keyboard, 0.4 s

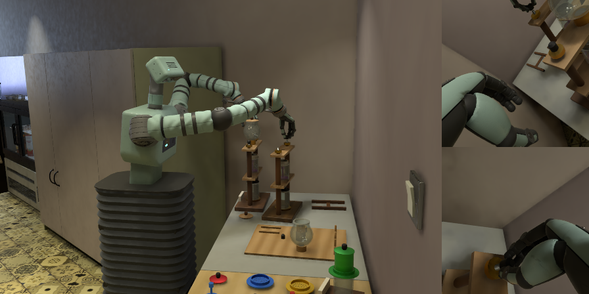R 284 366 2036, 0 100 -2, 84 1 55, 9, tips 12 27 105, 18 49 105, 4 48 105. L 126 353 2310, -1 100 0, -90 0 44, 38, tips 13 -14 105, 18 -64 105, 3 -64 105. Base. Camera 697, -1 20 98, 100 3 0

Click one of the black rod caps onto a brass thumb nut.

R> f2 w1 x9
